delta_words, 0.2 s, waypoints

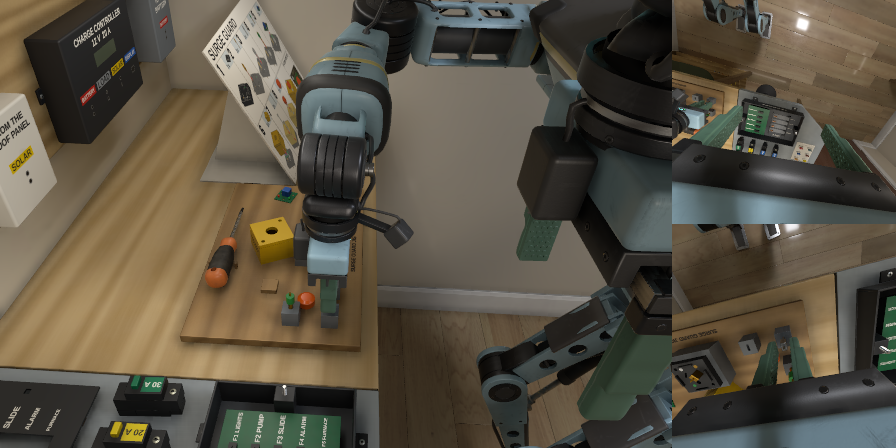R 2 511 488, 0 100 0, -6 0 -100, 18. L 143 227 209, 0 100 0, -1 0 -100, 110. Base. Camera 578, 1 62 79, 100 -2 0

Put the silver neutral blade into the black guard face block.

R right 0 tipaway 0 close 16 L right 0 B500500500
